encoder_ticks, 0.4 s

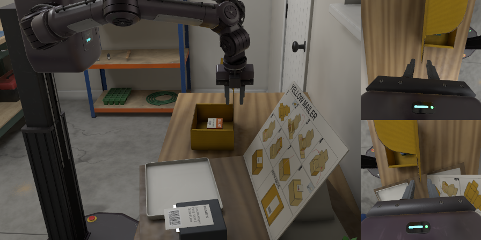R joints 109 21 -127 59 -61 40 -136, 639 -167 220, 0 24 -97, 100 1 0, 32. L joints 107 23 -121 59 -65 36 -139, 638 170 220, 2 -24 -97, -100 -1 -1, 30. Torso joints 832. Base. Camera 640 -1331 728, -14 89 -44, 99 12 -5
3283,2283,608,2721,1349,2507,495,32,3262,2308,670,2724,1305,2456,472,30,832,0,0,2048

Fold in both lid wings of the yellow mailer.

3259,2305,627,2762,1381,2449,519,12,3236,2319,681,2751,1334,2414,493,12,832,0,0,2048
